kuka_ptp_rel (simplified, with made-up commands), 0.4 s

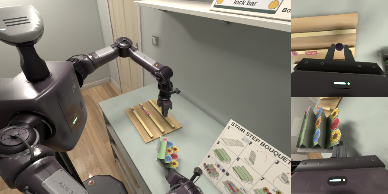R joints 70 35 -99 63 -44 51 68, 525 -79 49, -19 84 -51, 77 -19 -61, 0. L joints 103 42 -120 88 -68 9 -28, 530 261 103, 1 0 -100, 29 -96 1, 28. Torso joints 785. Base. Camera 416 -489 787, 0 81 -59, 100 -3 -4

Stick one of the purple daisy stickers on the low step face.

R: PTP_REL {A1 0.02, A2 0.20, A3 0.12, A4 0.36, A5 -0.03, A6 -0.19, A7 0.07}
R: GRIP(0.3)
L: PTP_REL {A1 2.86, A2 -11.05, A3 3.93, A4 1.35, A5 -2.15, A6 3.24, A7 -2.23}
L: GRIP(25.6)
